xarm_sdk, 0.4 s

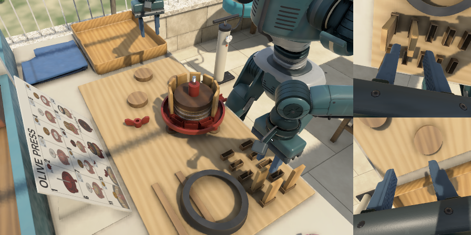R 390 -331 222, 0 0 -100, 98 -18 0, 47. L 388 320 154, 0 1 -100, 0 -100 -1, 34. Base. Camera 768 524 694, -35 -61 -71, -86 51 -1
right.set_servo_cartesian([390.3, -330.8, 221.6, 179.9, -0.2, 79.9])
right.set_gripper_position(364)
left.set_servo_cartesian([388.4, 319.9, 153.9, -179.4, 0.2, -0.3])
left.set_gripper_position(261)
base.move(0.0, 0.0, 0.0)

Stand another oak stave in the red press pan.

right.set_servo_cartesian([390.2, -330.9, 221.4, 179.9, -0.2, 79.9])
left.set_servo_cartesian([388.5, 319.0, 144.9, -179.6, 0.2, -0.7])
base.move(-0.2, -0.1, 0.0)
